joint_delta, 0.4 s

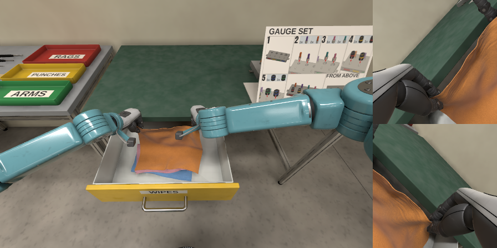R joints 94 21 -108 103 31 -69 95, 552 -36 853, 16 2 -99, 98 11 16, 0, tips 13 46 124, 22 51 126, 4 46 122. L joints 52 47 -59 113 24 -61 50, 552 182 840, 18 -4 -98, -95 23 -19, 0, tips 13 -44 124, 23 -50 126, 3 -47 124. Torso joints 260. Base. Head 0 49. Camera 165 0 1312, 66 0 -75, 0 -100 0

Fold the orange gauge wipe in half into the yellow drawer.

R464498486473404517536500t505527486i497478489m500496498 L484491501482466522513500t505473486i495521489m502507495
